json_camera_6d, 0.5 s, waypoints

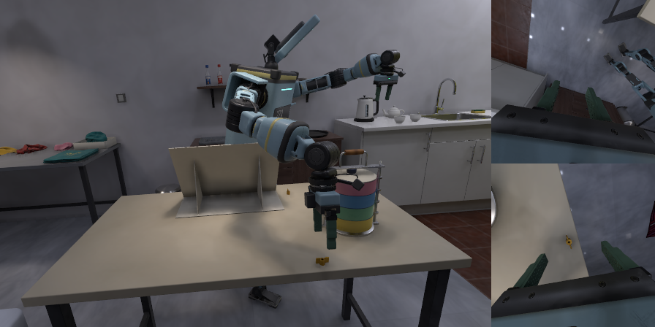R 204 186 668, 6 99 11, 0 11 -99, 102. L 748 -358 1404, 3 91 42, -98 11 -17, 50. Base. Camera 1287, -5 -96 -29
{"right": {"position": [0.204, 0.186, 0.668], "rotation": [0.998, -0.058, -0.003, 0.004, 0.110, -0.994], "gripper": 0.102}, "left": {"position": [0.748, -0.358, 1.404], "rotation": [0.201, 0.405, -0.892, -0.979, 0.111, -0.170], "gripper": 0.050}, "base": [0.000, 0.000, 0.000]}

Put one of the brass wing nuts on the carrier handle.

{"right": {"position": [0.204, 0.198, 0.671], "rotation": [0.997, -0.066, 0.036, 0.042, 0.102, -0.994], "gripper": 0.102}, "left": {"position": [0.748, -0.358, 1.404], "rotation": [0.201, 0.406, -0.892, -0.979, 0.112, -0.170], "gripper": 0.050}, "base": [0.000, 0.000, 0.000]}
